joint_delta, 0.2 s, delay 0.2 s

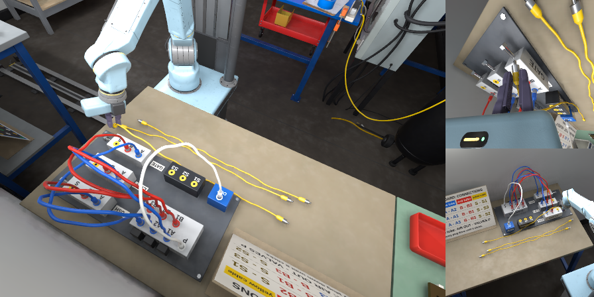R joints -33 18 -30 107 -7 53 -75, 538 57 109, 21 -6 -98, -86 47 -21, 12. Torso joints 413. Camera 833 500 665, -54 -17 -82, -43 90 9

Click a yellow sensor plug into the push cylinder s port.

R635560550387709518398495
